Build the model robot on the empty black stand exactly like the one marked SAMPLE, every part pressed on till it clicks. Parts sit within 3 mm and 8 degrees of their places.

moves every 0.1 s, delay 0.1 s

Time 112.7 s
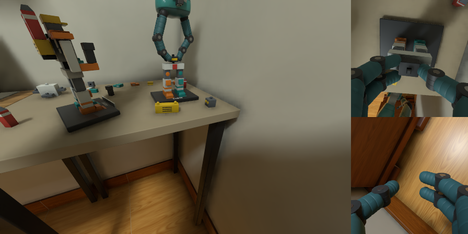C529 R558660176504579438423542548025t500478645i512521647m488521647e539544230 L493502344499600499592502540019t500518644i512481646m488481646e435435300 E497529

L500512500t500483493i500515495m500515495
L500513500t500480491i500517494m500517494
Lt500478490i500518493m500518493
L500506500t500476489i500519493m500519493
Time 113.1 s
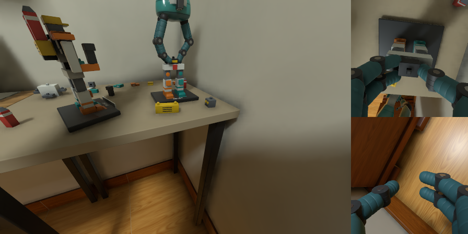C529 R558660176504579438423542548025t500478645i512521647m488521647e539544231 L493503345499600500592501540019t500518644i512482646m488482646e435436300 E497529

L500501500
L500500500
L500500500
hold
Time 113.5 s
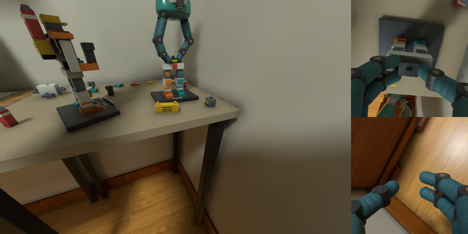C529 R558660176504579438423542548025t500478645i512521647m488521647e539544231 L493503345499600499592502540019t500518644i512481646m488482646e435435300 E497529

Lt500479490i500518493m500517493
L500500500t500485493i500514495m500513495
L500498500
L500496500
L501496500i500513495
L501496500t500481492i500515494m500515494
Lt500479490i500517493m500517493
